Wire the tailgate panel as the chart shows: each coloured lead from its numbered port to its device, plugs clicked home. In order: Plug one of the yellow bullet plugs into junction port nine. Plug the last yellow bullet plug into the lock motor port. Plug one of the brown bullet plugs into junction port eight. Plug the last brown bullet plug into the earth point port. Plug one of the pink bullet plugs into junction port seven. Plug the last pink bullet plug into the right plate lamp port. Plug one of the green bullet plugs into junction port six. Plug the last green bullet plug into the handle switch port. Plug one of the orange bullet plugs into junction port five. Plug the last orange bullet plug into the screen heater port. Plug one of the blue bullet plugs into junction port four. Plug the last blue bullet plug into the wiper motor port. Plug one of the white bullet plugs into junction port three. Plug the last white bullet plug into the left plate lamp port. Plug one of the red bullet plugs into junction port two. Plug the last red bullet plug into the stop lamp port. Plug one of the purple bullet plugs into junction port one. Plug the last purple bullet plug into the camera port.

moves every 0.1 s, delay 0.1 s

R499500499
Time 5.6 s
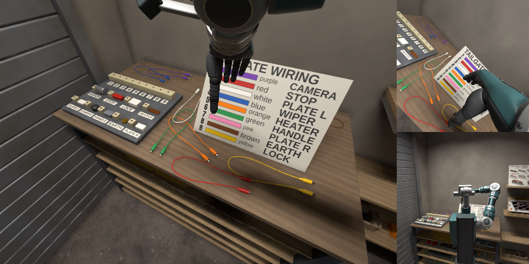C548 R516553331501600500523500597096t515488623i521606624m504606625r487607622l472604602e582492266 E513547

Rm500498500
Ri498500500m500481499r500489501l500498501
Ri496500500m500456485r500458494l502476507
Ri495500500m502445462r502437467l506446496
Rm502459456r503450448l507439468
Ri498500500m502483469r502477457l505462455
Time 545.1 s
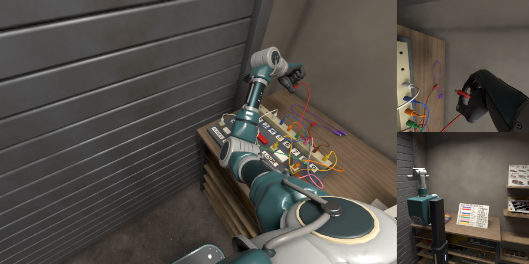C552 R601608388567564463548500588001t518535606i519557607m506545563r490543555l478542551e534610314 E475552

hold
hold
hold
hold
hold
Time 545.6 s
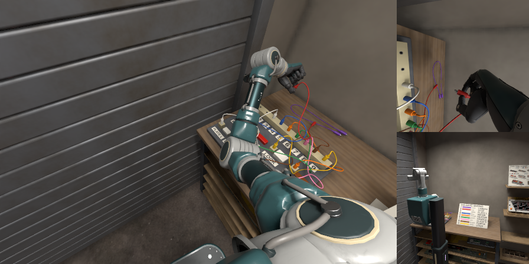C552 R601608388567564463548500588001t518535606i519557607m506545563r490543555l478542551e534610314 E475552

hold
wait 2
R494505501499500498500
R487511504498500496500
R479519508496500493500e505506495
R477524509495500491500e508506495
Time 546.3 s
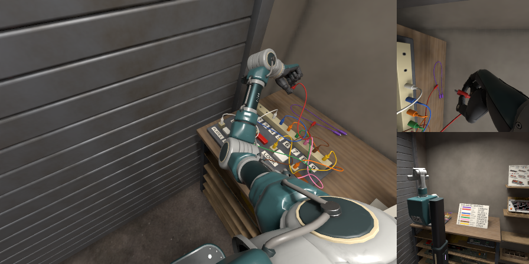C552 R598611389570561462548500588001t518535606i519557607m506545563r490543555l478542551e534612313 E475552

R480528508495500491500e505504496
R483527506496500492500t501510495i502491495
R487521504497500494500t500508496i501492496
R491516502498500496500
R496509500499500498500t501509496
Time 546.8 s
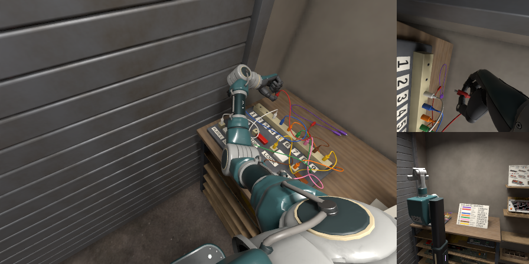C552 R590623393577547458548500588001t518535606i518557607m506545563r490543555l478542551e535613311 E475552

R498505499499499499500t501508496
R499501499
R499500499500500500500
hold
hold
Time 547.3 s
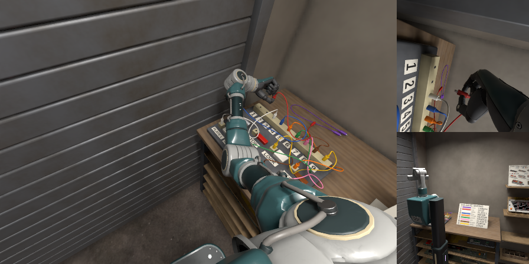C552 R589626393578546457548500588001t518535606i518557607m506545563r490543555l478542551e535613311 E475552

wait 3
R500499498
hold
hold
R499505498500500497500
R499512498499500495500
R499519499498500493500
R499521499498500492500
